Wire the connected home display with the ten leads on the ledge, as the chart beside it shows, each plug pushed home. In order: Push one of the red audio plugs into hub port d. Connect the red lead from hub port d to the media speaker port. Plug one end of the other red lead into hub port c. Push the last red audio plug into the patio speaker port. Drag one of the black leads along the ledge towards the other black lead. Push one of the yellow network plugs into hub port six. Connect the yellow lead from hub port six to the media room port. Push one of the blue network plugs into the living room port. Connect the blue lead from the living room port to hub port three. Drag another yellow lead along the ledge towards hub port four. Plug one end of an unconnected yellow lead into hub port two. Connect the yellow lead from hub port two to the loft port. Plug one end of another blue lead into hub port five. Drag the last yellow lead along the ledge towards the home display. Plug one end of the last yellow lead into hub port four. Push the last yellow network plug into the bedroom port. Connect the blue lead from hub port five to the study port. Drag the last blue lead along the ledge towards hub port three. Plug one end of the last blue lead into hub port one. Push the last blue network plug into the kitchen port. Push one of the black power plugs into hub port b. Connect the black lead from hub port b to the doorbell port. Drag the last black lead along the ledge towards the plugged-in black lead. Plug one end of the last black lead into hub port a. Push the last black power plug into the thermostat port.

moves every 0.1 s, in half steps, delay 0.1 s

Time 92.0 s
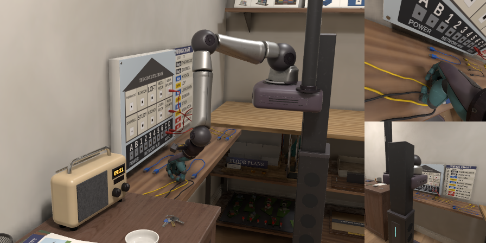C514 R495656637496600497437500578008t518531607i518564608m506544574r490540566l478539559e521522648

R501510501
hold
hold
Rt500505500i500495500
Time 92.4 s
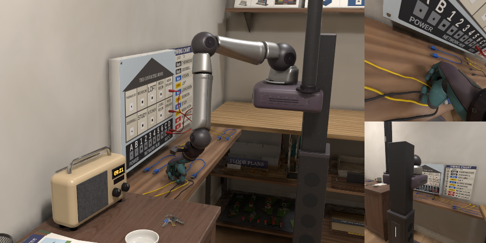C514 R495657637496600497437500578008t517531606i518564608m506544574r490540566l478539559e521523648

hold
Ri500495500
Ri500495500
Ri500495500
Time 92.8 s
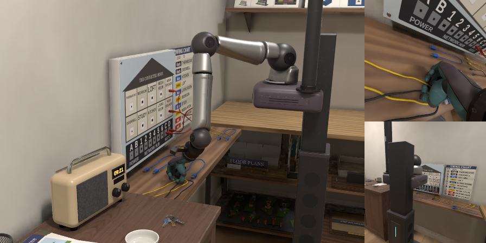C514 R495657637496600497437500578002t517534606i518558608m506544574r490540566l478539559e521523648

Rt500502500i500495500
Rt500497500i500495500
Rt500497500i501495500
Ri501495499
Ri501495499
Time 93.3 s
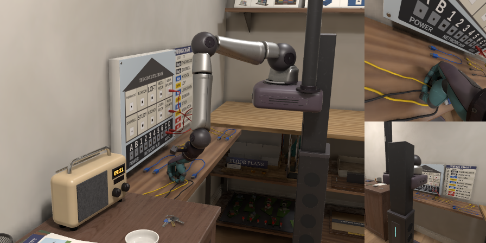C514 R495657638496600497437500578000t517533606i519552608m506544574r490540566l478539559e521523648

Rt500501500i500499499
Rt500505499i500497498m500500498r500500498l501500499
Rt501507497i501495496m500500497r500500497l501500497
Rt501507497i501494496m500500497
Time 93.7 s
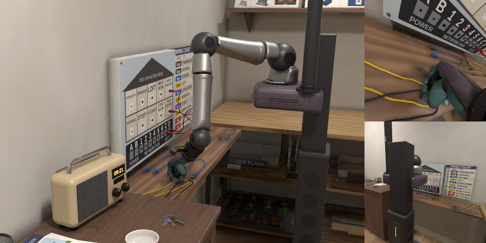C514 R495657637496600497437500578000t518535606i519550607m506544572r490540565l479539558e521523648

Rt501507497m500500497r500500497l501500497
Ri500493496m500500497r500500497
Rm500500497l500500498
Rt500507497m500500497r500500497l500500498
